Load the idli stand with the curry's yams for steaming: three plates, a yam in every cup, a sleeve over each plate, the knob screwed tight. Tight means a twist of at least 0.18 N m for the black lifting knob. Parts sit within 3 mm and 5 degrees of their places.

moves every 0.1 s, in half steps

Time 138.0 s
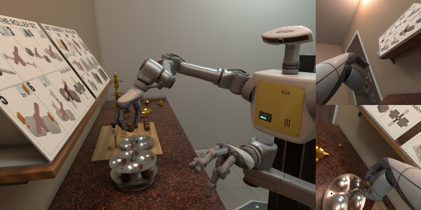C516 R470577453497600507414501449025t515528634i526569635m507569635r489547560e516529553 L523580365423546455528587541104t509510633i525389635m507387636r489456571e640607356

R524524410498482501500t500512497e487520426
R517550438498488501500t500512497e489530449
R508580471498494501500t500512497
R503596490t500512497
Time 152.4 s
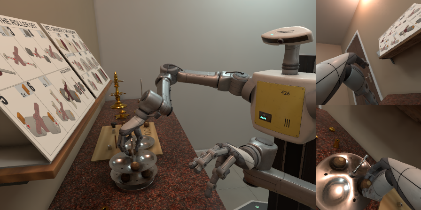C516 R467611470500600500407500464027t515529634i525572635m507573635r489546560e516543565 L523580366423546455528587541104t509510633i525389635m507387636r489456571e640607356

R503500501t499505499i500498500m500496499
Rt500500501i500499500m500499500
Rt500499500i500501500m500501500
hold
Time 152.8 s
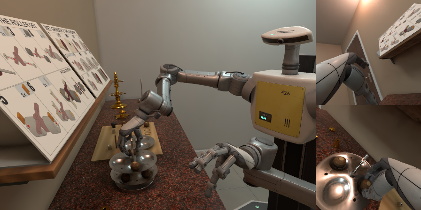C516 R467611470500600500407500464030t515527635i526572635m507574636r489546560e516543565 L523580366423546455528587541104t509510633i525389635m507387636r489456571e640607356

Rt500500499i500502500m500501500
Rt500499500i500502500m500501500
Rt499496500i500504500m500505500
Ri500503500m500504500
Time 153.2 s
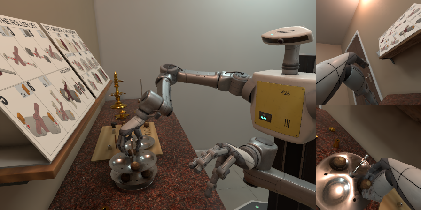C516 R467611470500600500407500464035t514525634i526576635m507577636r489546560e515543565 L523580366423546455528587541104t509510633i525389635m507387636r489456571e640607356

Rr500499504
Rt500499500i500501500r500499506
Ri500501500r500499506
Ri500501500r500499506
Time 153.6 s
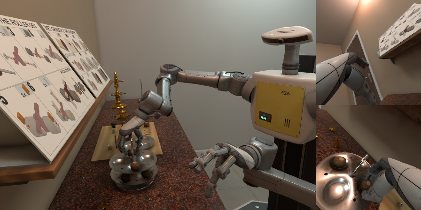C516 R467611470500600500407500464039t514523634i526577635m507579636r489545567e515543565 L523580366423546455528587541104t509510633i525389635m507387636r489456571e640607356

Ri500501500r500499505
Rr500499504
hold
R502492499
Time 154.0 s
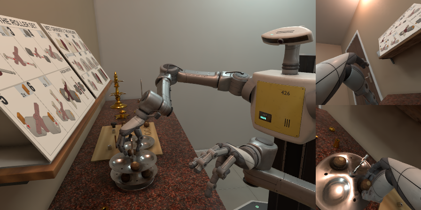C516 R467611470500600500407500464039t514523634i526578635m507579636r489544571e515543565 L523580366423546455528587541104t509510633i525389635m507387636r489456571e640607356

R503480501e500488496
R501468508t499497500i500504500m500503499e503476497
R497460520500502500500t499496500i500505500m500504499e507474506
R490466542502506499500e511482524
